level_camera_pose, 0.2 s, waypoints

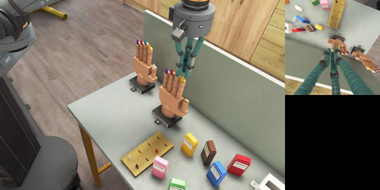R 146 412 518, 4 100 -4, -98 3 -18, 13. Base. Camera 682, 3 71 70, 100 -4 0
R537603380504600496402503482013 B500500500

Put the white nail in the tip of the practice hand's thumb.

R530604373504600496402503482013
